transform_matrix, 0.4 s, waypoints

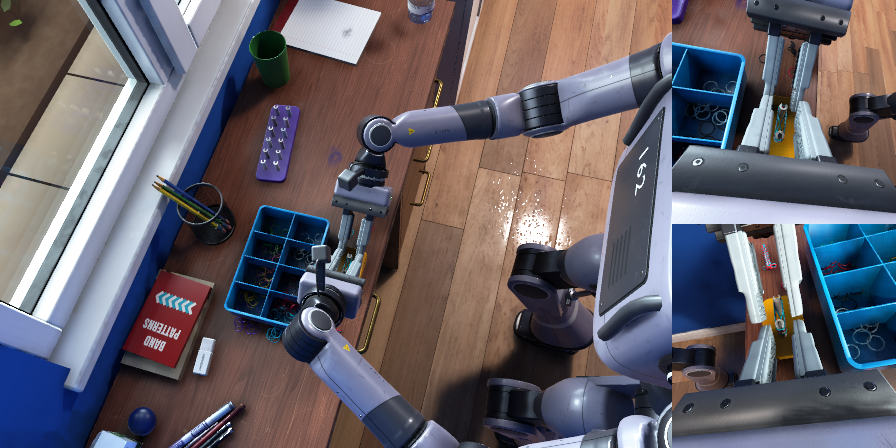R 507 29 778, 1 83 -55, 100 -1 0, 22. L 504 58 797, 0 -78 -62, -100 0 -1, 26. Camera 349 366 1730, 19 -36 -91, -95 -29 -8
right matrix: 0.000 1.000 0.007 0.507 0.553 -0.005 0.833 0.029 0.833 0.004 -0.553 0.778; gripper: 0.022
left matrix: -0.005 -1.000 0.004 0.504 -0.625 0.000 -0.781 0.058 0.781 -0.006 -0.625 0.797; gripper: 0.026

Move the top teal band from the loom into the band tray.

right matrix: 0.005 1.000 0.002 0.506 0.565 -0.005 0.825 0.028 0.825 -0.003 -0.565 0.771
left matrix: -0.005 -1.000 0.004 0.505 -0.621 0.000 -0.783 0.058 0.783 -0.006 -0.621 0.796; gripper: 0.000
